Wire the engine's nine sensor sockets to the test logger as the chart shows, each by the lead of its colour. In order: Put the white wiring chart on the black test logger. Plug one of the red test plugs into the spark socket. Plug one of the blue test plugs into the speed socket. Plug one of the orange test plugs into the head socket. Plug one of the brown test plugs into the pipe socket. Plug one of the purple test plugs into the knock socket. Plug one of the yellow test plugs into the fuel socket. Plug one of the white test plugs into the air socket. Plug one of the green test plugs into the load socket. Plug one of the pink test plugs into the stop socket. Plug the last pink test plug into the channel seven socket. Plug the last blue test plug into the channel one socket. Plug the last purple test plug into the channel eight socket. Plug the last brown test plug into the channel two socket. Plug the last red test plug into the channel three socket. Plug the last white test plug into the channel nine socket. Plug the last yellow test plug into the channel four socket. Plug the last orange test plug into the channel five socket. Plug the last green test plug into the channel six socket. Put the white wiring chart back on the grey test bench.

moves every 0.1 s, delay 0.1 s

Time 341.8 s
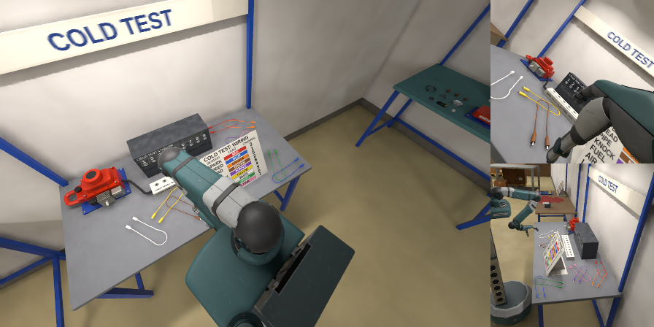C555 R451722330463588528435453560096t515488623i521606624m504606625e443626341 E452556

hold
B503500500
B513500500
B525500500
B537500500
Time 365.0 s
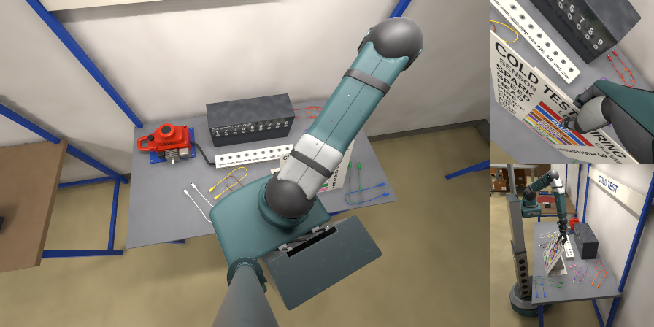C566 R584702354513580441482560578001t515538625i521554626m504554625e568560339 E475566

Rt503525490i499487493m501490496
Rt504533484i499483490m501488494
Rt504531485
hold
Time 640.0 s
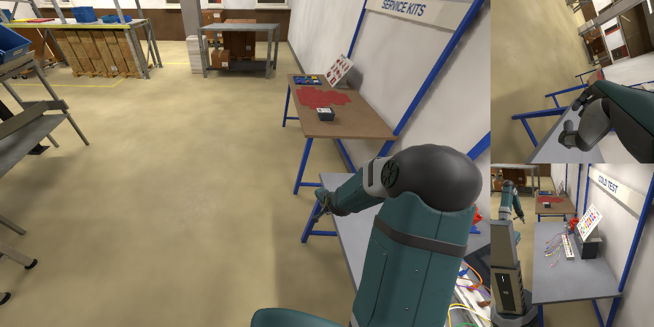C543 R584673373535593509482497598013t517527607i517567608m507543574e563547297 E515543

B572500500
B569500500
B566500500
B563500500
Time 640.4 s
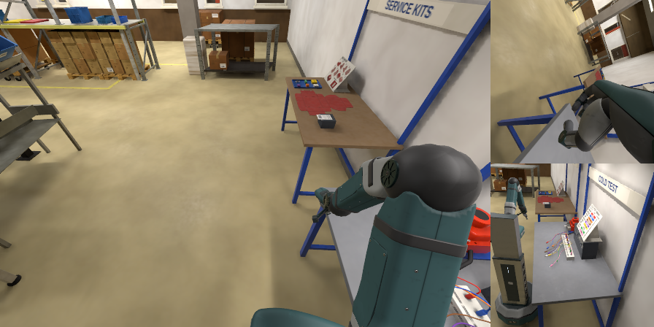C543 R584673373535593509482497598013t517527607i517567608m507543574e563547297 E515543

B560500500
B556500500
B552500500
B547500500
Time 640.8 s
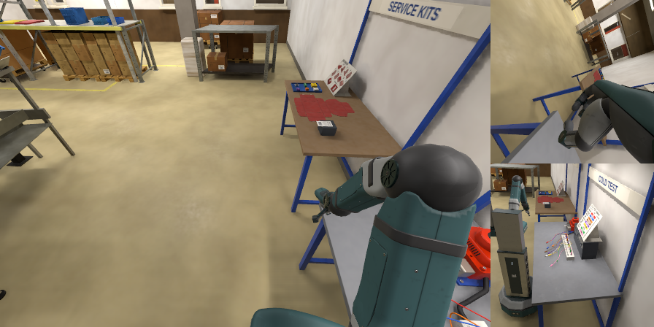C543 R584673373535593509482497598013t517527607i517567608m507543574e563547297 E515543

B544500500
B538500501
B533500501
B527500500
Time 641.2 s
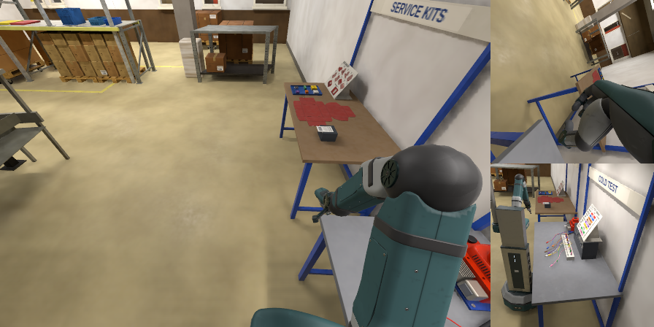C543 R584673373535593509482497598013t517527607i517567608m507543574e563547299 E515543

B521500500
B516500500
B510500500
B505500499
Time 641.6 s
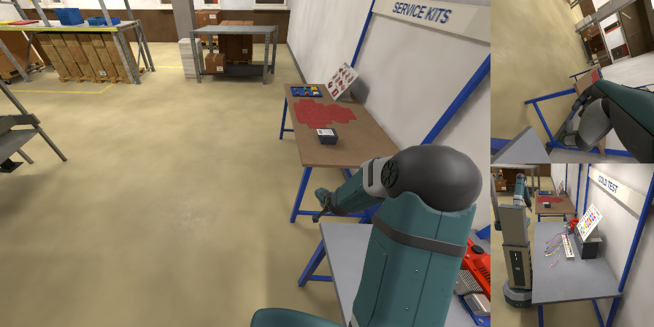C543 R584673373535593509482497598013t517527607i517567608m507543574e563547298 E515543

B501500496
B500500488
B499500477
R501500500 B500500467
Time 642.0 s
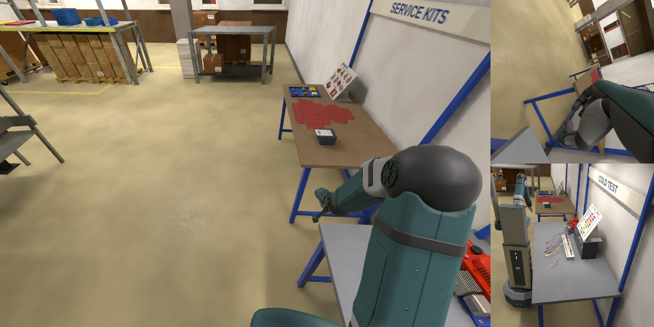C543 R584673373535593509482497598013t517527607i517567608m507543574e563547297 E515543

R501500500 B500500459
R501500500 B500500451
B500500443
B500500436
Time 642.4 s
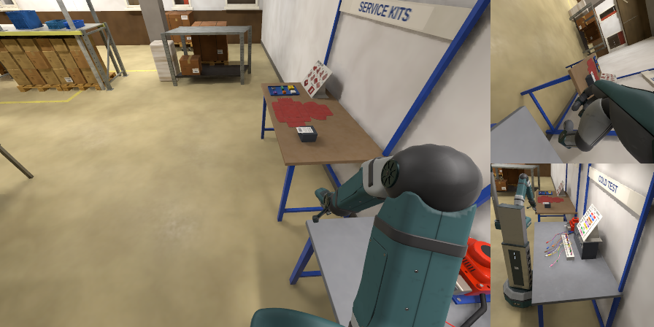C543 R584673373535593509482497598013t517527607i517567608m507543574e563547297 E515543

R501500500 B500500431
B500500426
B500500422
B500500420
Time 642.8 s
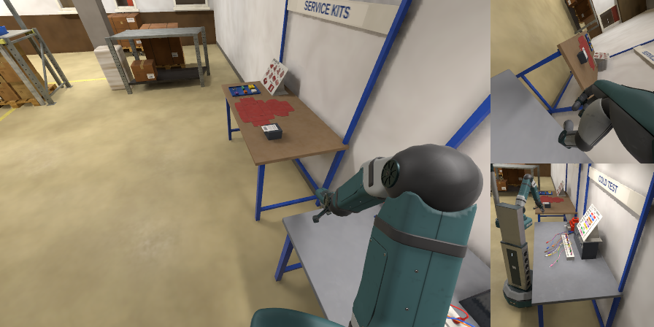C543 R585673373535593509483497598013t517527607i517567608m507543574e563547297 E515543

B500500419
B500500418
B500500418
B500500421
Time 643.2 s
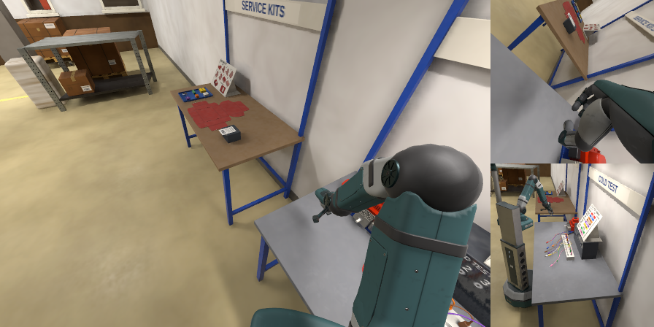C543 R584673373535593509483497598013t517527607i517567608m507543574e563547297 E515543

B500500424
B500500428
B500500433
B500500440
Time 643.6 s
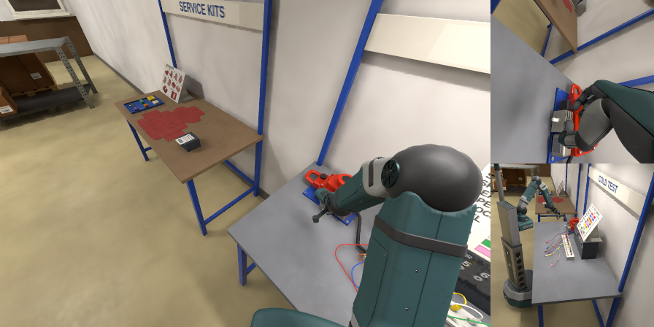C543 R584673373535593509483497598013t517527607i517567608m507543574e563547297 E515543

B500500449
B500500456
R500500500 B500500464
B500500473
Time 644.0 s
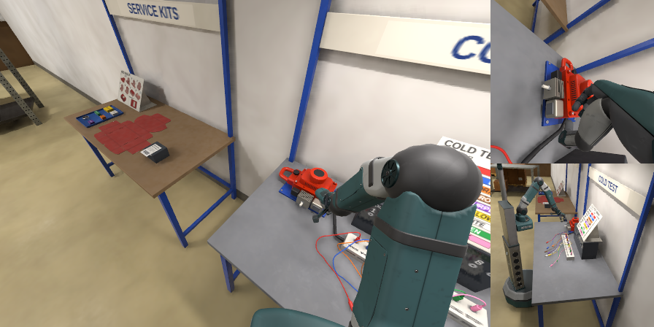C543 R584673373535593509483497598013t517527607i517567608m507543574e563547297 E515543

B500500483
R499500500
hold
hold
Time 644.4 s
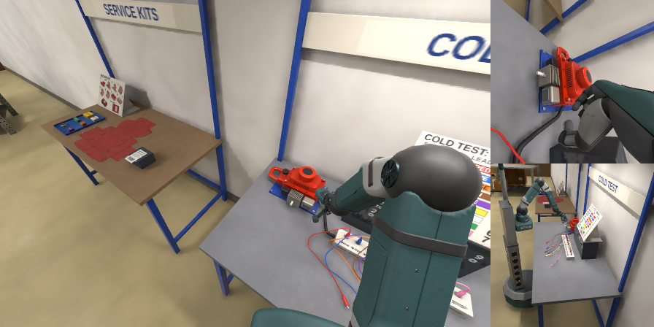C543 R584673373535593509482497598013t517527607i517567608m507543574e563547297 E515543

hold
E499500
E486502
E460507
E426513
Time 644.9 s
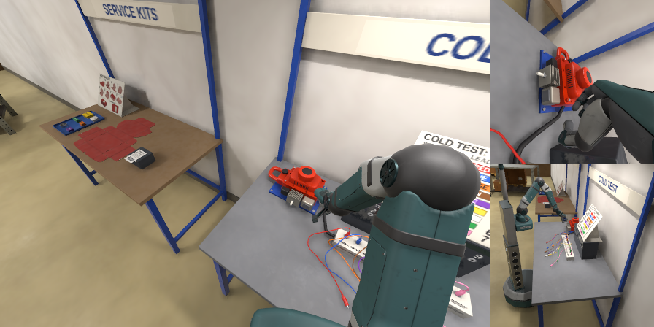C543 R582673374535593509481497598013t517527607i517567608m507543574e562547298 E515543

E394519
E370523
E358525
E360524
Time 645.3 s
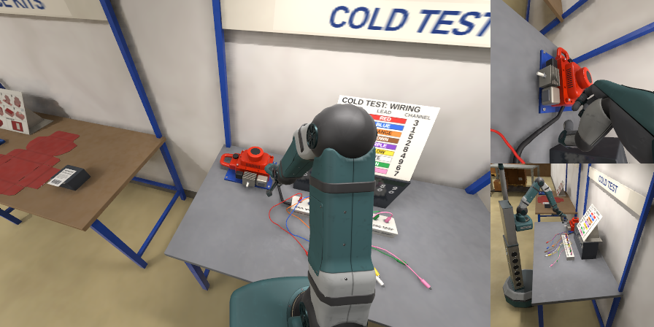C547 R522671396529593522446497584013t517527607i517567608m507543574e532546317 E493547

E375522
E402517
E438511
hold
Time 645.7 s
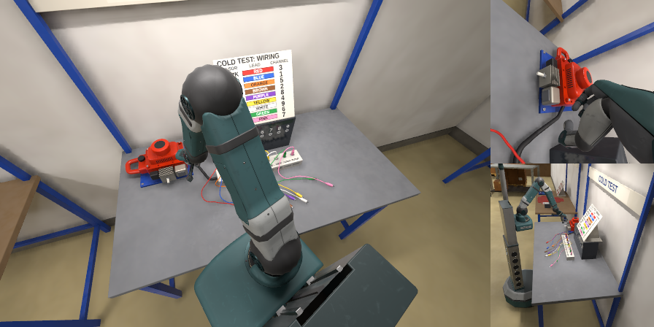C552 R440670387515593533412497547013t517527607i517567608m507543574e487545323 E464552

hold
hold
hold
hold
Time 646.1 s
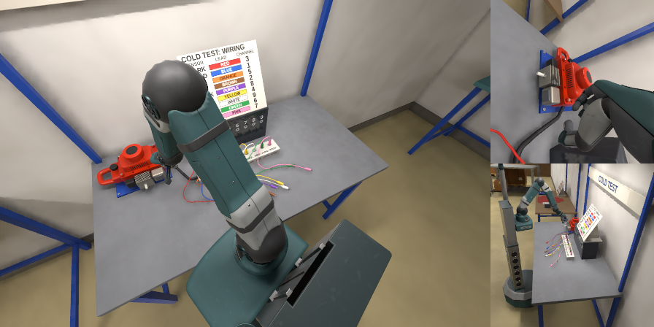C553 R417669376509593535405497533013t517527607i517567608m507543574e473544321 E454554

hold
R510498502500502500500
R520495503500504500500
R532492504500506500500
R543489507500509500500
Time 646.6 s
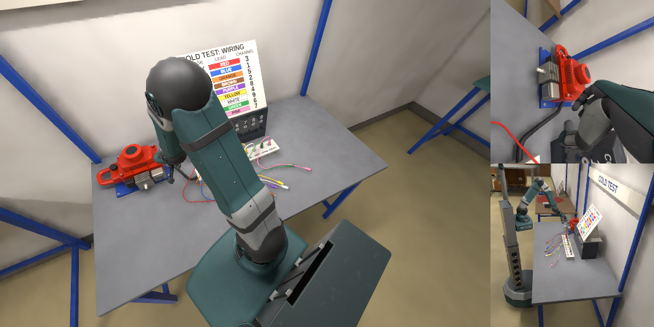C553 R422668377510593535407497536013t517527607i517567608m507543574e475543320 E454554

R554488509499511500500
R560487510499513500500
R564487510500515500500
R566488511500516500500
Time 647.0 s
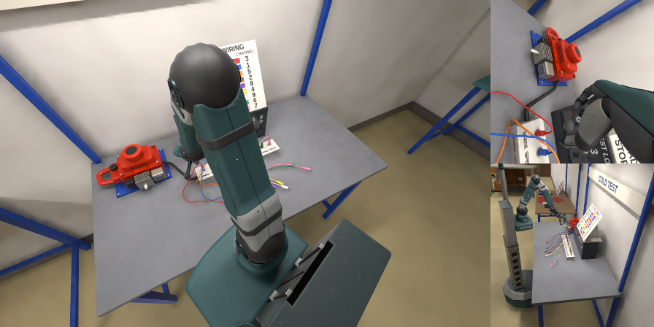C553 R445663380515594532414497552013t517527607i517567608m507543574e486537317 E454554

R566489511499516499500
R567491512499517499500
R568493512500518500500
R569494512500519500500
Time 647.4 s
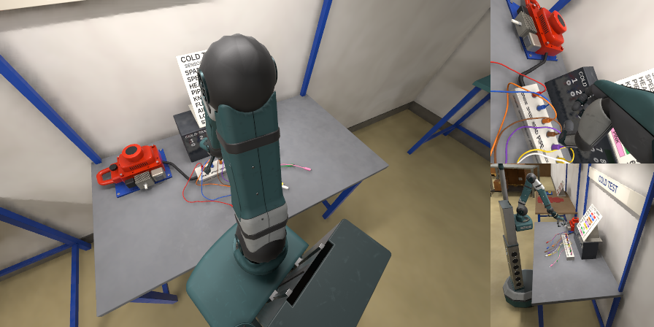C553 R472659384522594526429497571013t517527607i517567608m507543574e498533312 E454554

R568496512500519499500
R567498511500518499500
R568501511500518499500
R570504511500519499500
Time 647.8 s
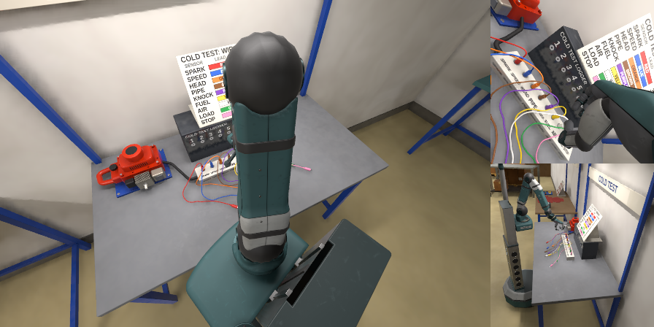C553 R498657388528594519451497587013t517527607i517567608m507543574e506531310 E454554

R570508511500519500500
R569513510500518500500
R568517509500517499500
R568520508500516499500
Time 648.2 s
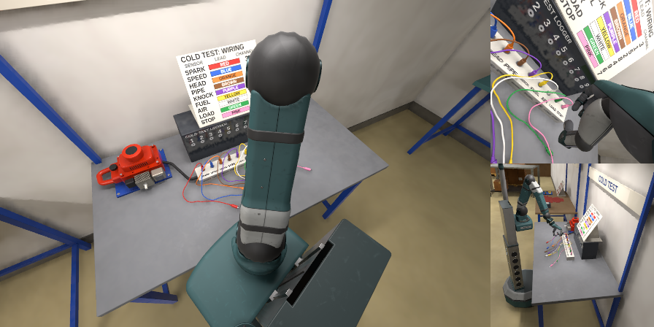C553 R526662392531594511476497597013t517527607i517567608m507543574e513533316 E454554

R566524508500516500500
R564527507500515500500
R563530506500513499500
R562532506500512499500
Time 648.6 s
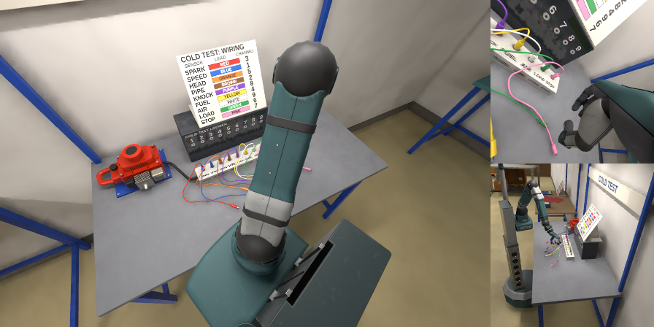C553 R552672395532595503498497600013t517527607i517567608m507543574e524541328 E454554

R560534506500512499500
R556535506500511500500
R546536504501508499500
R533536502501505499500
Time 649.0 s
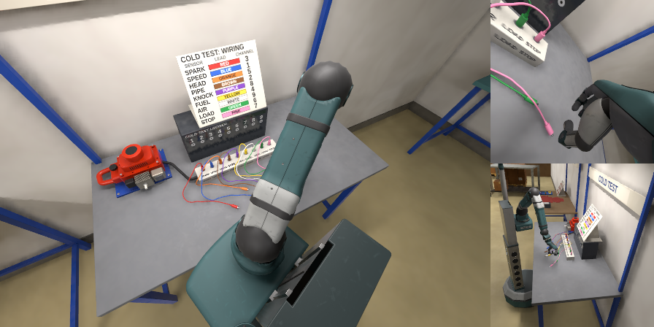C553 R575686398531595498514498599013t517527607i517567608m507543574e539553339 E454554

R518531501500503499500
R507523500
R501513500
R500504500
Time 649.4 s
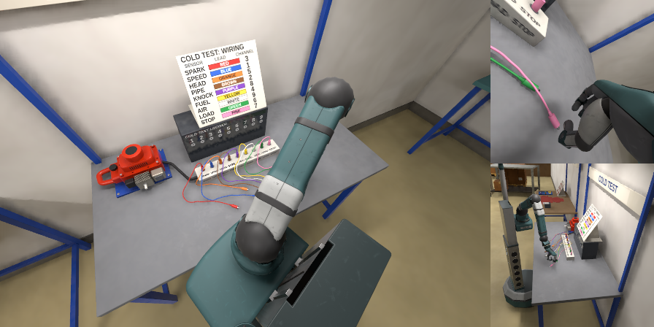C553 R582698398532595497517497598013t517527607i517567608m507543574e547565345 E454554

hold
hold
R500507500
R501515500
R501521501
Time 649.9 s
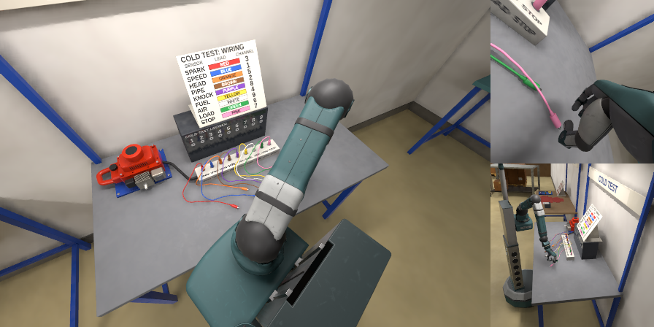C553 R582700398532595497517497598013t517527607i517567608m507543574e548566346 E454554

R500523501
R500520500
R500516500
R500508500
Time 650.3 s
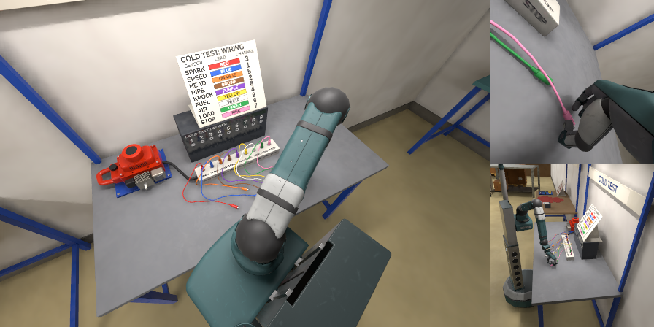C553 R582709398532595497517497598013t517527607i517567608m507543574e550574349 E454554

R499503500
hold
Rt501500500
Rt501505500i501495500
hold
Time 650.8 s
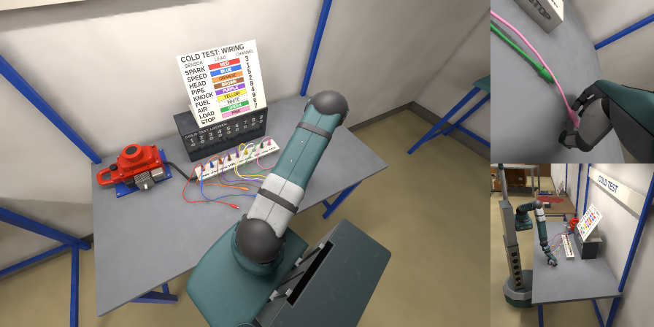C553 R582711399532595497517497598012t517528606i517566608m507543574e550576350 E454554

hold
Ri500495500
hold
Rt500502500i500496500
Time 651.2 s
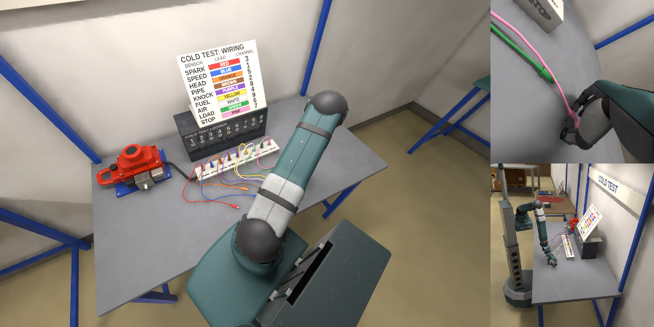C553 R582711399532595497517497598005t517532606i518560607m507543574e550576350 E454554

Rt500500499i500498499
Rt501507496i501493496m500500498
Rt502513493i503488493m500500497
R500500499m500500497
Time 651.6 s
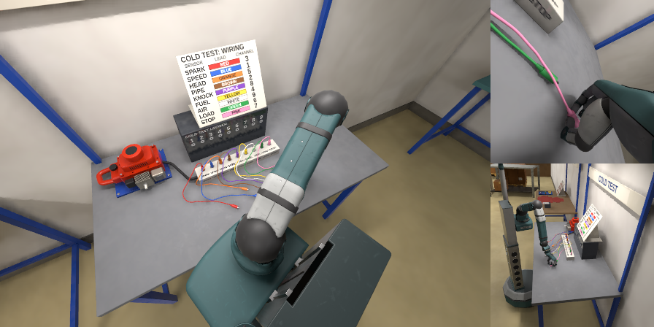C553 R582711399532595497517497598003t517533605i518558607m507543574e550576350 E454554

R500498499t501509496i501491496m500500497
R500497500m500500497
R500494500t502507497m500500497
R500491500t502505498i500493497m500500497
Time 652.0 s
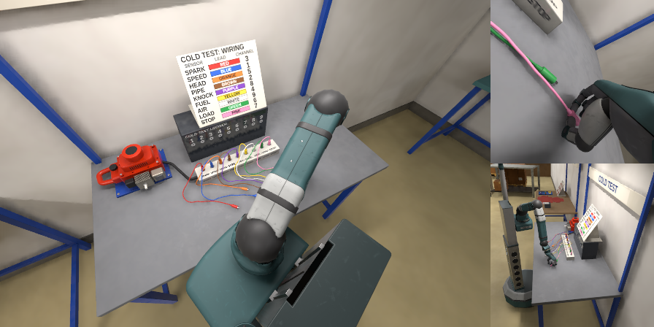C553 R582710399532595497517497598001t517535605i519558607m507543569e550575350 E454554

R500488500m500500497
R500487500m500500497
R500487500m500500497
R500492500
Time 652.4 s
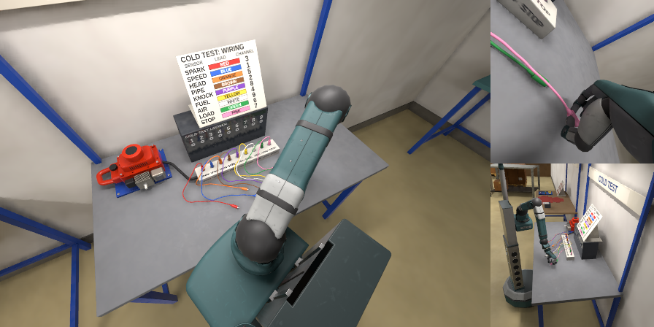C553 R582705399532595497517497598001t518534606i519558607m507543566e549571348 E454554

hold
Rm500501498
R500500500
R500498499
R500490500
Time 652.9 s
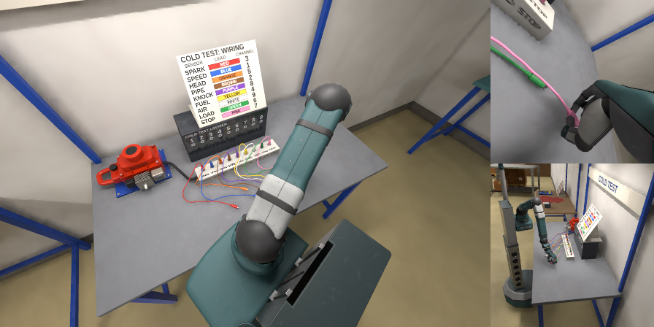C553 R582703399532595497517497598002t518534606i519558607m507544563e549570347 E454554

R499480501
R496468503498497499500
R491459505496492497500
R483452511493486495500t501506497m500501500
